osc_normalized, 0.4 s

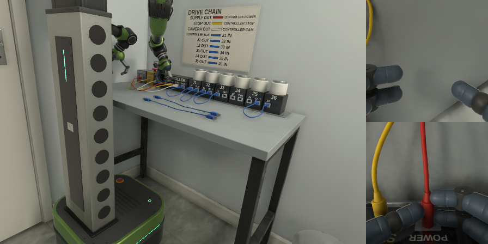R 420 60 853, 0 0 -100, -8 100 0, 6, tips 0 -11 127, 12 11 131, -12 12 131. L 251 287 887, 0 0 -100, -64 77 0, 47, tips 0 33 130, 12 -31 131, -12 -31 131. Base. Camera -554 -836 1062, 76 56 -32, 62 -78 8

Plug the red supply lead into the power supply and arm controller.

[-0.191, 0.000, 0.144, 0.011, -0.007, -0.198, 0.02, 0.000, -0.155, 0.040, 0.000, 0.139, 0.033, 0.000, 0.134, 0.037, 0.003, 0.000, -0.001, 0.000, 0.000, 0.000, 0.26, 0.000, 0.000, 0.000, 0.000, 0.000, 0.000, 0.000, 0.000, 0.000, 0.000, 0.000, 0.000]
